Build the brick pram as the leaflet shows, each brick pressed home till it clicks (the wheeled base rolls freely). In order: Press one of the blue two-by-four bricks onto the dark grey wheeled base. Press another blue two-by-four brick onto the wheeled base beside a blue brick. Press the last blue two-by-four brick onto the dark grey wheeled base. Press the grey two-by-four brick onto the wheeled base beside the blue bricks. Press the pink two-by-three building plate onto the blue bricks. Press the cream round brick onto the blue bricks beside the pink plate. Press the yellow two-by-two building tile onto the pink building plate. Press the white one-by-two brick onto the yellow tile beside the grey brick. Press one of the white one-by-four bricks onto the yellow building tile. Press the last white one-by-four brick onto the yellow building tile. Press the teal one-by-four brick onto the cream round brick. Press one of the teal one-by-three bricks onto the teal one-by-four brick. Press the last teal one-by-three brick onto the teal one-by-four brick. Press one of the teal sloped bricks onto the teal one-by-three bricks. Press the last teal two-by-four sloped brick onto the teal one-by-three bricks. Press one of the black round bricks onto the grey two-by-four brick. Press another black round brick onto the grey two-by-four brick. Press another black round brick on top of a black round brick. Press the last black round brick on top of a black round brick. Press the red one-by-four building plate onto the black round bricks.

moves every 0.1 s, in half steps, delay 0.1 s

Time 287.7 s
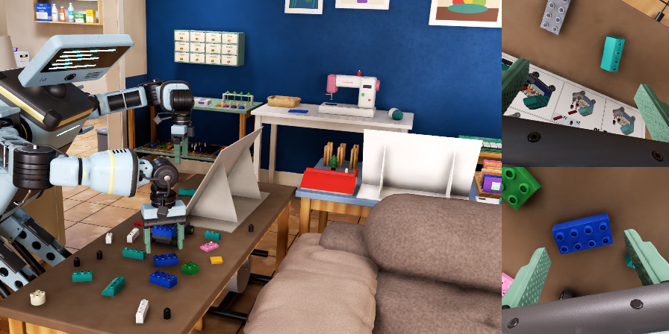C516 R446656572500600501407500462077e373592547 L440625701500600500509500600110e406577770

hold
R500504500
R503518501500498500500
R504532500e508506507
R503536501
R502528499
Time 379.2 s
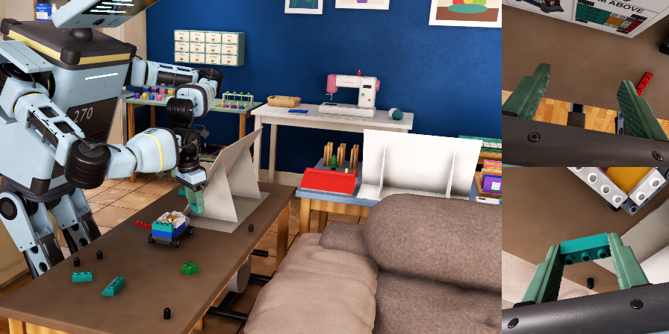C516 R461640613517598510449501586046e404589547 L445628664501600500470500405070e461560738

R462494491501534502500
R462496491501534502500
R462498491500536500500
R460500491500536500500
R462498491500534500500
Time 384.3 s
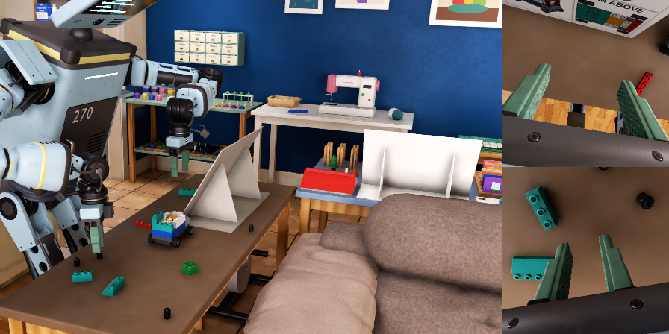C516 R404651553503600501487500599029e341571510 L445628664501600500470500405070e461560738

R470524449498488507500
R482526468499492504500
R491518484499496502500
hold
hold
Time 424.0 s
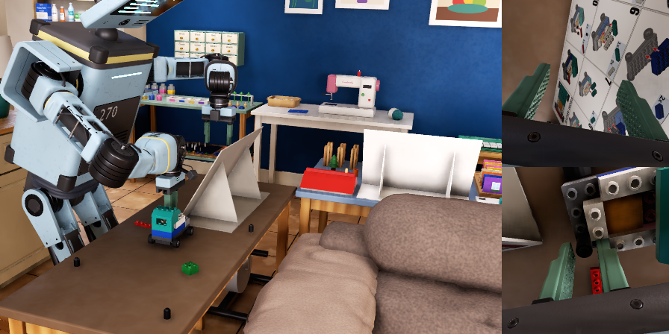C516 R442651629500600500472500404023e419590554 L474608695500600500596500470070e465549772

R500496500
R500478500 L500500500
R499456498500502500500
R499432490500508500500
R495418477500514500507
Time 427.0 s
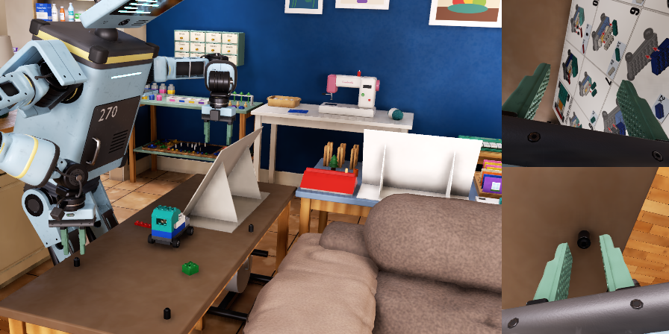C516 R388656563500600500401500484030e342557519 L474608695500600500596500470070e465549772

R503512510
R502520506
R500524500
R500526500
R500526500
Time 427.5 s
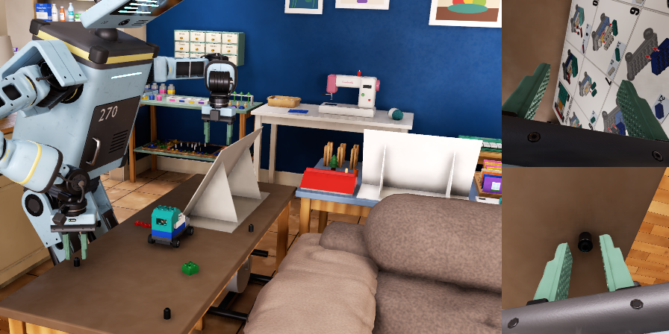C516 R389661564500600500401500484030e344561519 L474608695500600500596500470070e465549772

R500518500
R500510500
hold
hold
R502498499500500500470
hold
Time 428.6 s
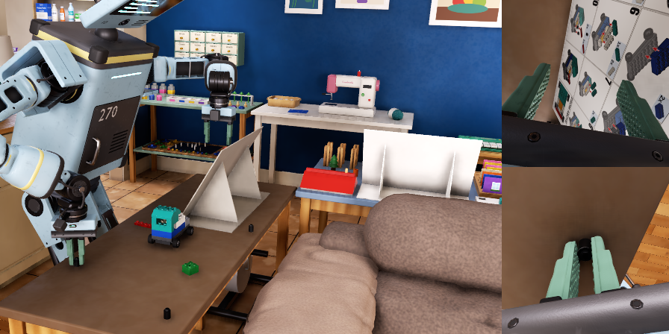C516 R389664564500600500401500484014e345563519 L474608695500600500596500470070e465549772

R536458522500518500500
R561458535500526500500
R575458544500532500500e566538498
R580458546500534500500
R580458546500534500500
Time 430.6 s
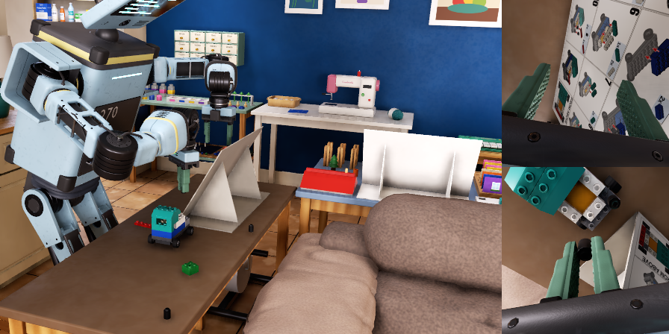C516 R454633624499600500447500585014e421587555 L474608695500600500596500470070e465549772

R506574506501510497500
R503554501
R499530498
hold
hold
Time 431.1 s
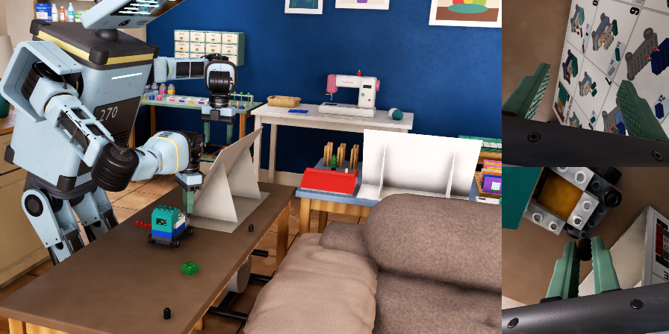C516 R455648626500600500453500588014e419593557 L474608695500600500595500470070e465549772

hold
R495504497
R492508494
R494508495
R497506499
R497508499
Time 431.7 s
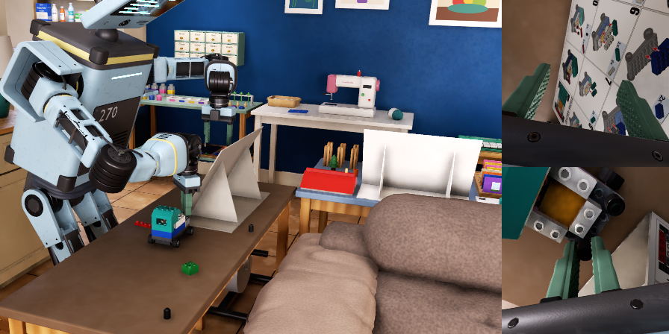C516 R454649625500600500453500588014e417594556 L474608695500600500596500470070e465549772

R500510500
R500510500
R500512500
hold
hold
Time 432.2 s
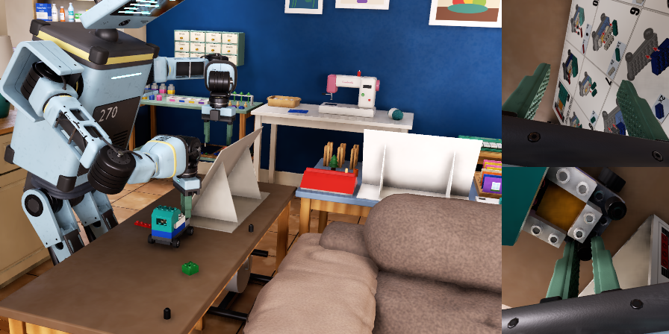C516 R454651625500600500453500588014e417594556 L474608695500600500596500470070e465549772

hold
R499502498
R499500498500500500510
R500498500500500500509
hold
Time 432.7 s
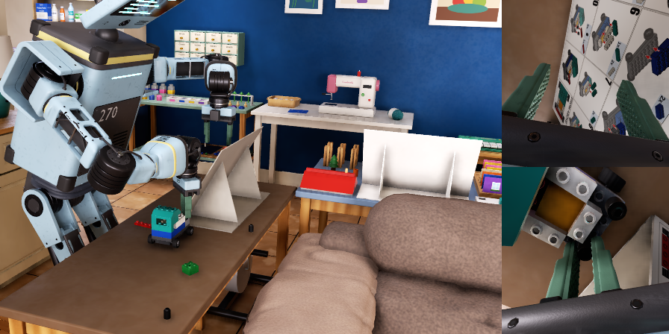C516 R454651625500600500452500588021e417594556 L474608695500600500596500470070e465549772

hold
R500496500
R500478500
R501454497500502500500
R501430489500508500500e512466486
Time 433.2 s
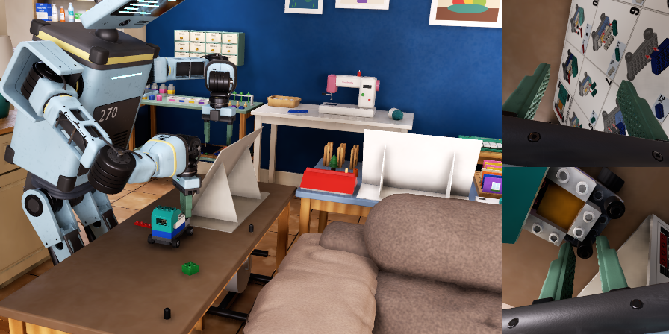C516 R454647625500600500453500588023e418593556 L474608695500600500595500470070e465549772

R500416475500516500507
R502426447500524500500
R502452420501530502500
R503482403501532502500
R504506398500532500500
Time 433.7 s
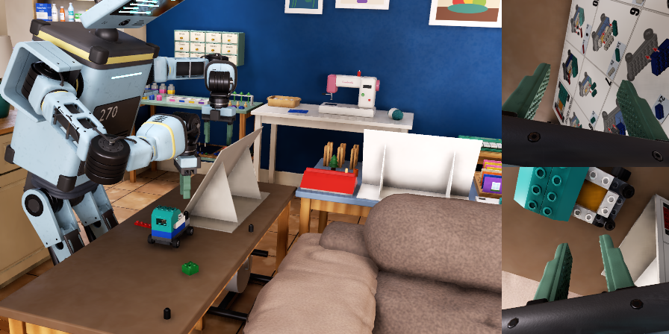C516 R455630611500600501472500596030e412584543 L474608695500600500596500470070e465549772

R503518396500532500500
R503522396498532501500
R503524396498532501500
R503524396500534500500e444484461
R503524396500534500500e447482466
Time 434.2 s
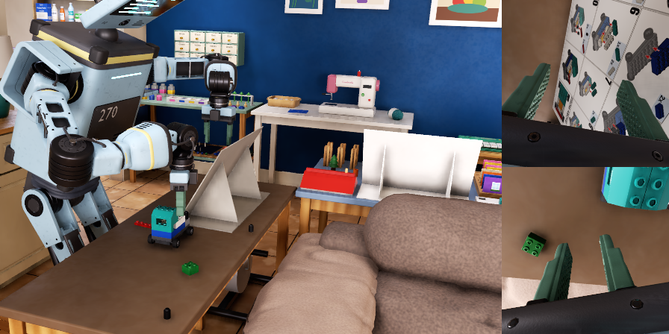C516 R456635582500600500502500600030e395582530 L474608695500600500596500470070e465549772

R503524396500532500500
R505524396499532498500
R505524396499532498500
R504524398500532500500
R504522398500534500500
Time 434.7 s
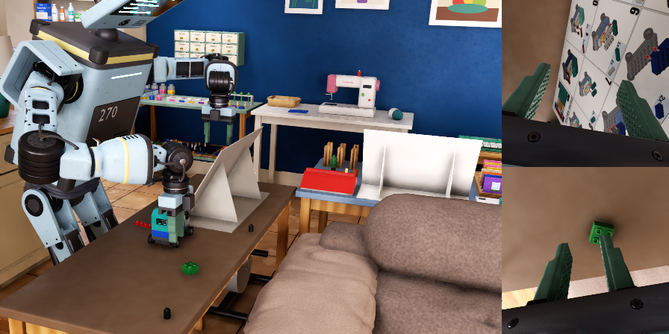C516 R457641556500600500530500595030e386579525 L474608695500600500596500470070e465549772

R503524396498534501500
R505522396497532499500
R503524396499532498500e497494497
R504524398500532500500e504494499
R504522400500532500500
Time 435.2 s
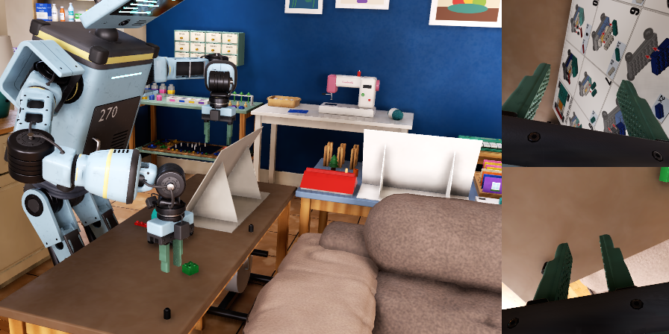C516 R458648528500600500559500581030e382578524 L474608695500600500596500470070e465549772

R503522409499530498500
R503524430497522499500
R501526456498516501500
R502518480
R501506496
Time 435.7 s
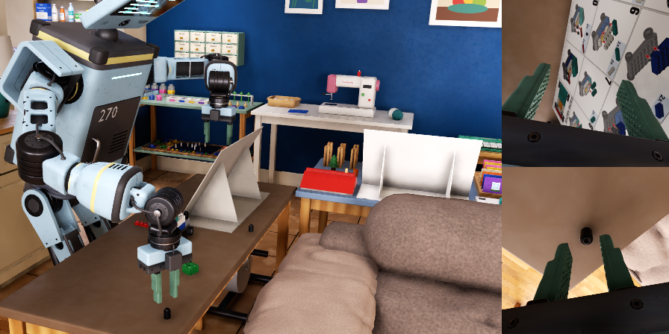C516 R458655506500600500577500564030e387580526 L474608695500600500596500470070e465549772

hold
hold
R501506504
R504514505
R504522505
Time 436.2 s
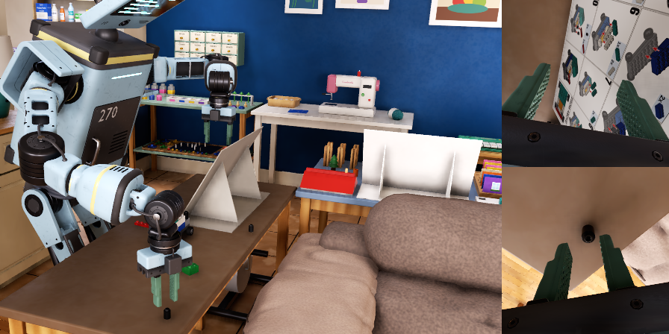C516 R459657506500600500577500564030e387581527 L474608695500600500596500470070e465549772

R503526501
R500528500
R500528500
R501520502
R500510500
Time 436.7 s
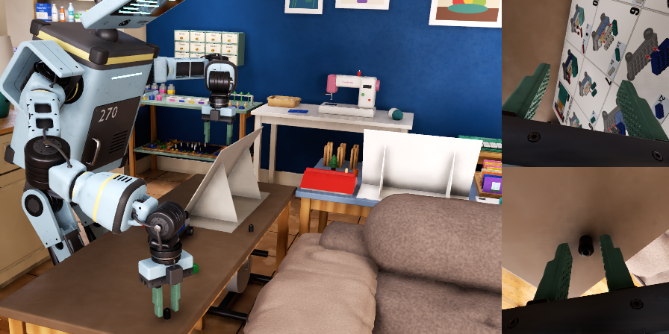C516 R459664507500600500577500564030e389584529 L474608695500600500596500470070e465549772

hold
hold
R500500500500500500470
hold
hold
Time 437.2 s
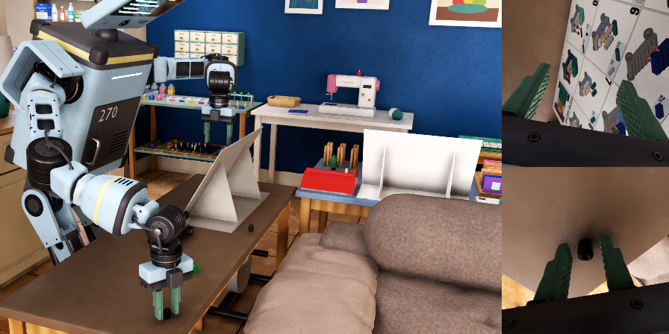C516 R459664507500600500577500564023e389584529 L474608695500600500596500470070e465549772

hold
R500498500
R498482507
R497464518500502500500
R493462546500504500500
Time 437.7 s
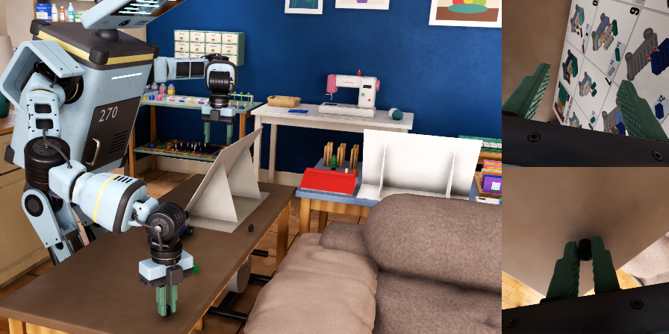C516 R459660508500600500577500564014e387582527 L474608695500600500596500470070e465549772

R490468574500504500500
R489470592500504500500e471486486
R488468596502504499500
R486470597503504501500
R486470597503504501500
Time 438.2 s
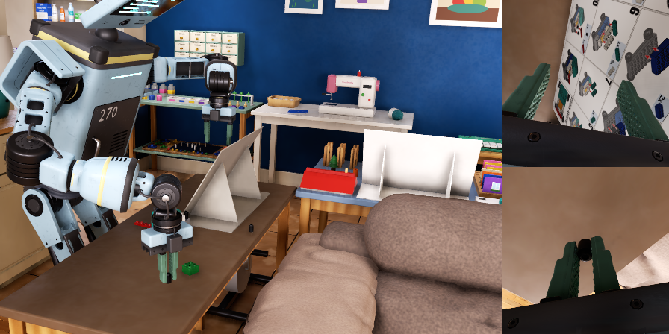C516 R456652529501600499579500561014e381580524 L474608695500600500596500470070e465549772

R489470598500504500500
R489470598500504500500
R489470598501504502500
R488468596503504501500e521504506
R488468596502504499500e526506509
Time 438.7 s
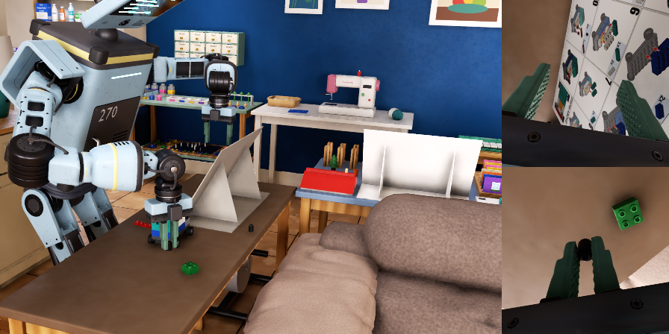C516 R452644556500600499582500558014e381581525 L474608695500600500596500470070e465549772

R486470597500504500500e530512516
R486470597501504502500e538516522
R488468596501504502500e544518526
R486470597501504502500e549520531
R487470598500506500500e553518536
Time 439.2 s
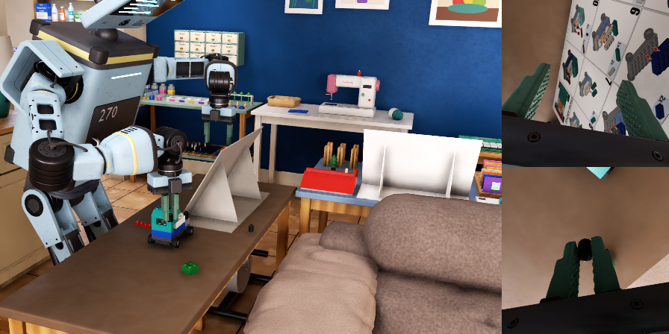C516 R449635583500600500584500554014e390584530 L474608695500600500596500470070e465549772

R487470598e559516540
R488468596502504499500e568494537
R489472598502504499500e578472536
R488476596500504500500e580462542
R488494596501504502500e570486556
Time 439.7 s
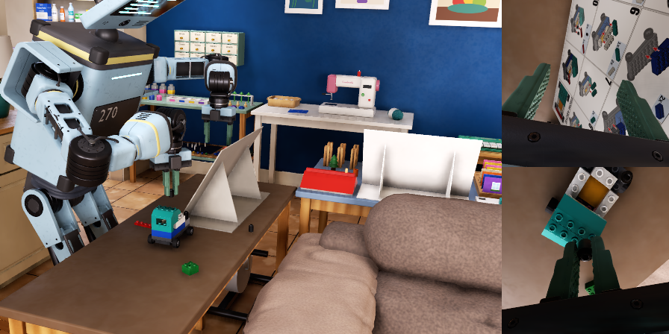C516 R445627610501600500586500551014e408584540 L474608695500600500596500470070e465549772

R489518592501506502500e551518564
R490552568e525538553
R494572542502502499500e502540533
R498570520502502499500
R500552506
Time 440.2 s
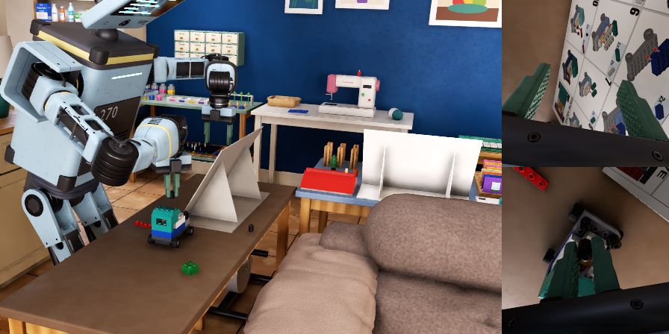C516 R442639628500600500588501547014e419590555 L474608695500600500595500470070e465549772

R500528500
hold
R500500500
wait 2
R499504498
R499508498
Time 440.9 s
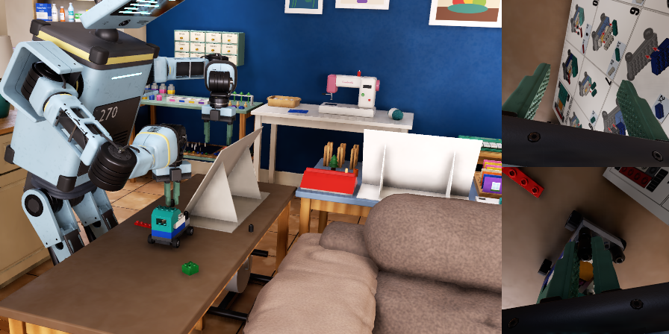C516 R442643628500600500588500547014e418592555 L474608695500600500596500470070e465549772

R500510500
R500508500
R500508500
R502510499
R500512500
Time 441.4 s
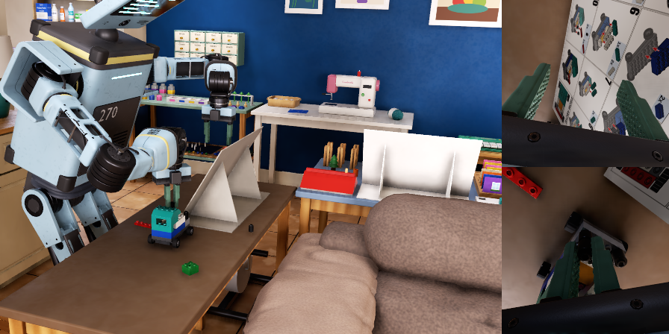C516 R442645628500600500588500547014e417593555 L474608695500600500596500470070e465549772

R500512500
hold
R499508498
hold
hold
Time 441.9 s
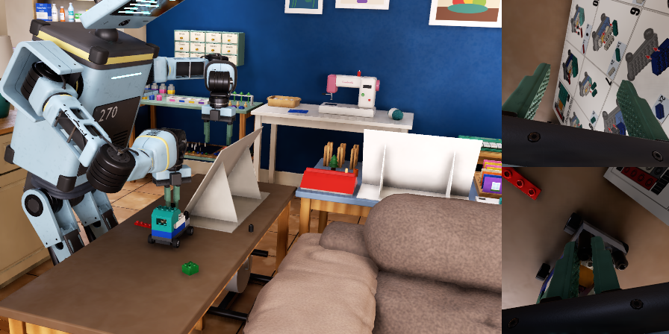C516 R442646628500600500588500547014e417593555 L474608696500600500596500470070e465549772

hold
hold
R499504498
R499500498500500500510
R500498500500500500509
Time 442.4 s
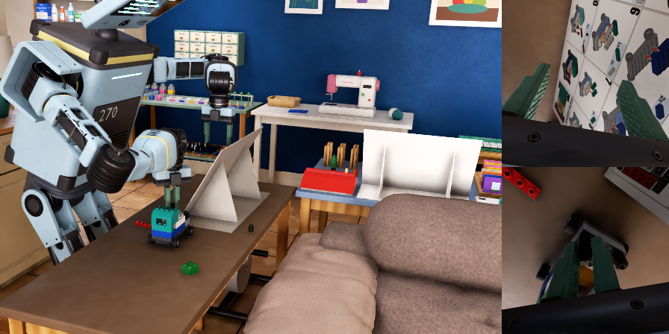C516 R442646628500600500588500547014e417593555 L474608695500600500596500470070e465549772

hold
hold
R502496499
R502478499
R501456497500498500500
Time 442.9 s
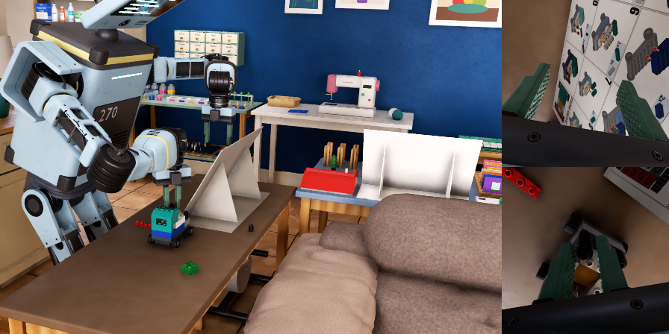C516 R443644628500600500588500547023e417592555 L474608695500600500596500470070e465549772

R506444492500488500500e516466491
R511440482497478499507
R521452468497470499500
R530472457497464499500
R538492448497464499500
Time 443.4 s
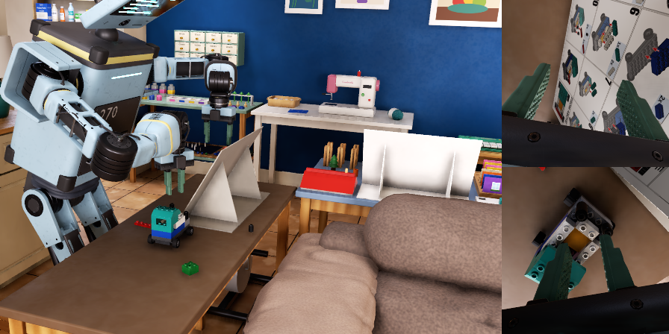C516 R447631621502600499575500566030e419583550 L474608695500600500596500470070e465549772

R540506446497464497500
R538512446497464497500
R538514446497462497500
R538514446497462497500
R538514448499464496500e485480478
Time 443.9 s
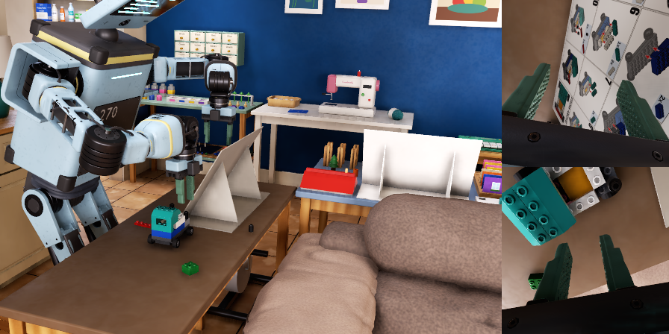C516 R457633608505600497551500586030e416579543 L474608695500600500596500470070e465549772

R541514451499464496500
R544516453499464496500
R548518460499462496500
R552518467499462496500
R557522482499464496500
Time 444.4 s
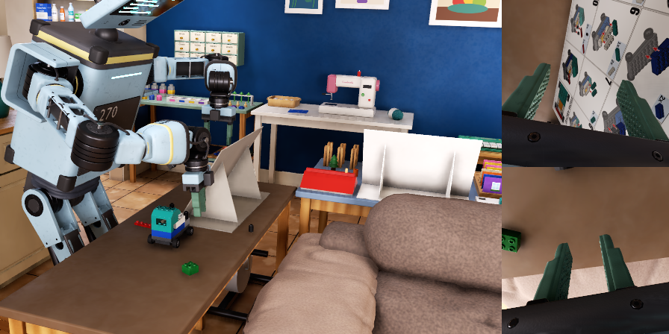C516 R469638596509600499518500598030e413575539 L474608695500600500596500470070e465549772

R560524496499464496500
R559522513499462496500
R555520527501462496500
R549518541501464496500e538502541
R544518547501464496500e537500543
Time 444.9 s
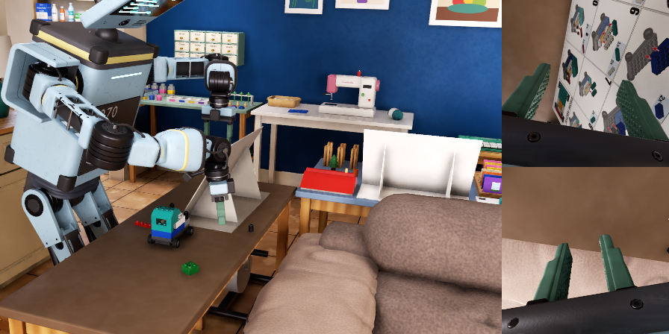C516 R486645600512599503480500598030e422576548 L474608695500600500596500470070e465549772

R541516552501464496500
R536514556501464496500
R533514557501464496500
R534514554501464496500
R534514556503464495500
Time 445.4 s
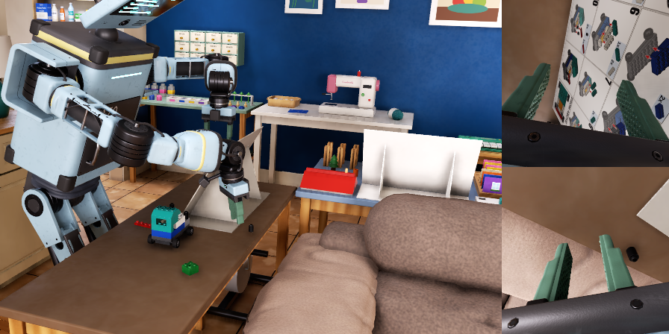C516 R496649615513599508448500585030e430578562 L474608695500600500596500470070e465549772

R533514557503464497500
R533512557501464497500
R532514555501464497500
R527520546503468497500
R518524532503474497500
